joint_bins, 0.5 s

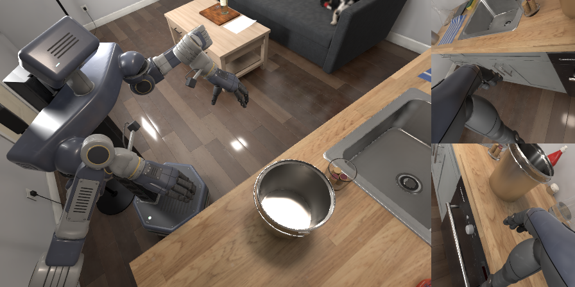R joints 69 100 -40 122 -85 105 -124, 363 -227 148, 0 0 -100, 100 0 0, 96, tips 15 -12 123, 21 106 124, 4 106 125, -13 107 122, -28 104 102. L joints 36 103 -58 102 75 -103 62, 475 116 147, 0 0 -100, -100 0 0, 96, tips 15 12 123, 21 -106 124, 4 -106 125, -13 -107 122, -28 -104 102. Torso joints 457. Camera 609 -433 728, -21 52 -83, 97 19 -13

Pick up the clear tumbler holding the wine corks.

128 131 130 125 130 129 127 255 128 128 128 128 128 128 128 128 128 128 128 128 128 128 128 128 131 130 125 131 127 127 255 128 128 128 128 128 128 128 128 128 128 128 128 128 128 128 94
